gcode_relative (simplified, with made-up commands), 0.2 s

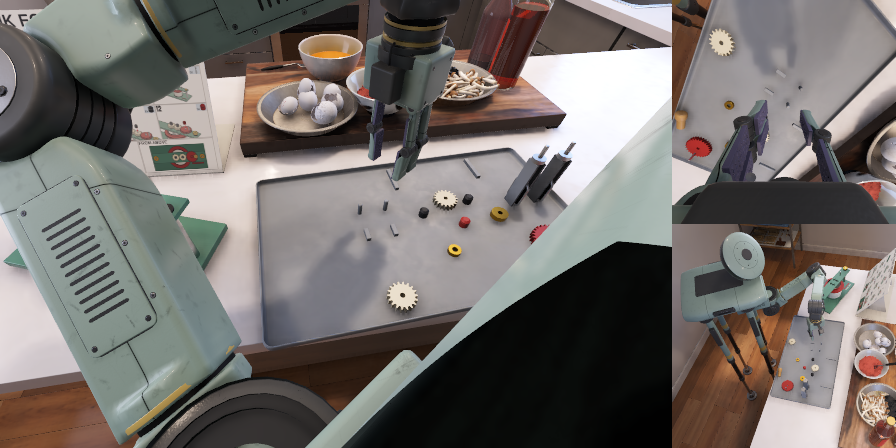R 433 -336 155, 0 1 -100, 99 11 0, 42. Base. Head -40 50. Camera 214 -49 423, 49 -41 -77, -64 -76 0

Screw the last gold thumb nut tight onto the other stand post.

G91 G1 X-34.4 Y-43.8 Z-4.3 A-0.5 B-0.1 C7.8 S41.6
